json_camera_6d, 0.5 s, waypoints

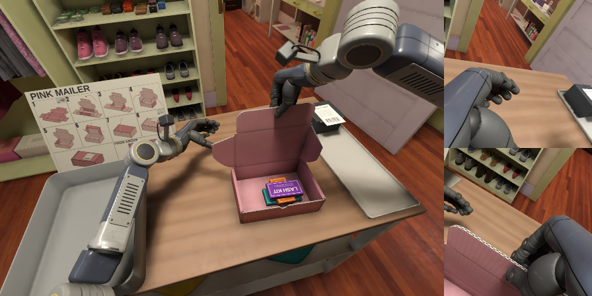R 135 -91 503, -13 71 70, -26 -70 66, 0, tips 16 38 123, 21 50 125, 3 49 125, -13 47 122, -27 49 110. L -14 -37 628, 92 16 37, 15 71 -68, 85, tips 15 3 124, 21 -97 125, 4 -97 126, -13 -97 122, -27 -94 107. Base. Camera 584, -5 -68 -73
{"right": {"position": [0.135, -0.091, 0.503], "rotation": [-0.958, 0.095, -0.269, -0.256, -0.702, 0.664], "gripper": 0.000, "thumb": [0.016, 0.038, 0.123], "index": [0.021, 0.050, 0.125], "middle": [0.003, 0.049, 0.125], "ring": [-0.013, 0.047, 0.122], "little": [-0.027, 0.049, 0.110]}, "left": {"position": [-0.014, -0.037, 0.628], "rotation": [0.369, -0.682, -0.631, 0.150, 0.714, -0.684], "gripper": 0.085, "thumb": [0.015, 0.003, 0.124], "index": [0.021, -0.097, 0.125], "middle": [0.004, -0.097, 0.126], "ring": [-0.013, -0.097, 0.122], "little": [-0.027, -0.094, 0.107]}, "base": [0.000, 0.000, 0.000]}

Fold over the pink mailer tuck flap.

{"right": {"position": [0.135, -0.087, 0.506], "rotation": [-0.960, 0.094, -0.265, -0.253, -0.699, 0.669], "gripper": 0.000, "thumb": [0.021, 0.079, 0.099], "index": [0.018, 0.022, 0.109], "middle": [0.005, 0.036, 0.118], "ring": [-0.011, 0.040, 0.118], "little": [-0.027, 0.049, 0.110]}, "left": {"position": [-0.012, -0.002, 0.594], "rotation": [0.369, -0.683, -0.630, 0.152, 0.713, -0.684], "gripper": 0.063, "thumb": [0.015, -0.009, 0.124], "index": [0.021, -0.084, 0.125], "middle": [0.004, -0.087, 0.125], "ring": [-0.013, -0.087, 0.121], "little": [-0.028, -0.086, 0.109]}, "base": [0.000, 0.000, 0.000]}
